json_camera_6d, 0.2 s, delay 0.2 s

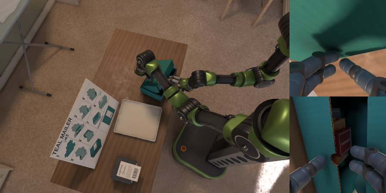R 161 -86 1237, -71 -15 69, -51 -56 -65, 33, tips 0 -25 146, 12 26 146, -12 23 147. L 25 -157 1237, 34 -1 94, -79 54 29, 2, tips 0 11 146, 12 -7 145, -12 -9 147. Base. Camera 1197, -1 -37 -93
{"right": {"position": [0.161, -0.086, 1.237], "rotation": [-0.484, 0.812, -0.326, -0.509, -0.564, -0.650], "gripper": 0.033, "thumb": [0.000, -0.025, 0.146], "index": [0.012, 0.026, 0.146], "middle": [-0.012, 0.023, 0.147]}, "left": {"position": [0.025, -0.157, 1.237], "rotation": [0.513, 0.841, -0.174, -0.789, 0.542, 0.290], "gripper": 0.002, "thumb": [0.000, 0.011, 0.146], "index": [0.012, -0.007, 0.145], "middle": [-0.012, -0.009, 0.147]}, "base": [0.000, 0.000, 0.000]}

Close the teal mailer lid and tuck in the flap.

{"right": {"position": [0.161, -0.086, 1.237], "rotation": [-0.485, 0.811, -0.327, -0.510, -0.566, -0.648], "gripper": 0.035, "thumb": [0.000, -0.026, 0.145], "index": [0.012, 0.030, 0.148], "middle": [-0.012, 0.023, 0.147]}, "left": {"position": [0.031, -0.151, 1.244], "rotation": [0.512, 0.840, -0.181, -0.788, 0.543, 0.291], "gripper": 0.005, "thumb": [0.000, 0.011, 0.146], "index": [0.012, -0.014, 0.148], "middle": [-0.012, -0.010, 0.147]}, "base": [0.000, 0.000, 0.000]}
